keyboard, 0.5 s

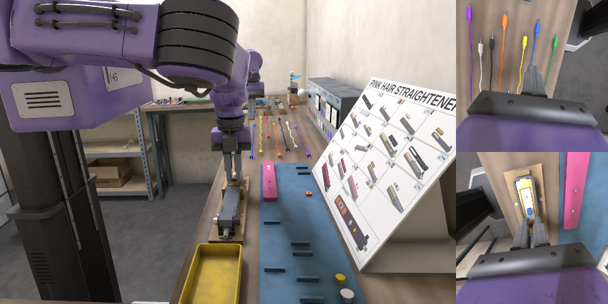R -4 294 689, 0 100 0, 99 0 -11, 13. L 74 226 1073, -4 94 -34, -99 0 11, 0. Base. Camera 348, -2 32 95, 100 7 0

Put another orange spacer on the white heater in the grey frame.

R> f1 s1 x13
